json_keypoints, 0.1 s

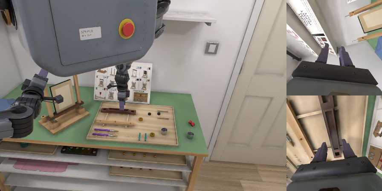R 383 -349 870, 0 0 -100, 74 -67 0, 48. L 322 84 1229, 87 -48 10, 32 40 -86, 36. Base. Camera -492 219 1593, 65 -55 -52, -62 -78 5
{"right": {"points": [382.5, -349.3, 989.6, 357.4, -326.2, 869.6, 408.2, -371.9, 869.6]}, "left": {"points": [217.8, 141.7, 1217.6, 331.4, 95.5, 1205.1, 313.5, 72.9, 1253.6]}, "base": [0.0, 0.0, 0.000]}

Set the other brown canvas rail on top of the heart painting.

{"right": {"points": [382.6, -349.3, 974.6, 357.4, -326.2, 854.6, 408.2, -371.9, 854.6]}, "left": {"points": [217.6, 141.9, 1217.6, 331.2, 95.7, 1205.0, 313.4, 73.1, 1253.5]}, "base": [0.1, -0.3, 0.000]}
